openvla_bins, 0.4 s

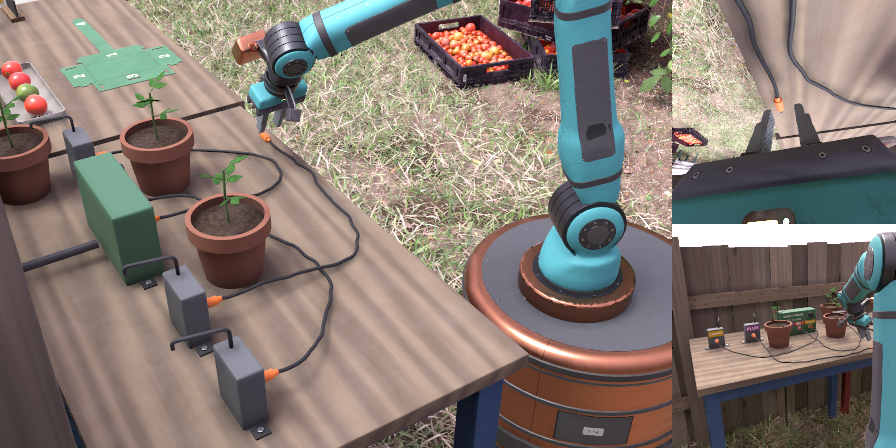R -140 -212 1722, -24 51 83, -82 35 -45, 30. Camera 1661, -2 -82 -57

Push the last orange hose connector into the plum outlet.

123 130 149 126 135 135 68
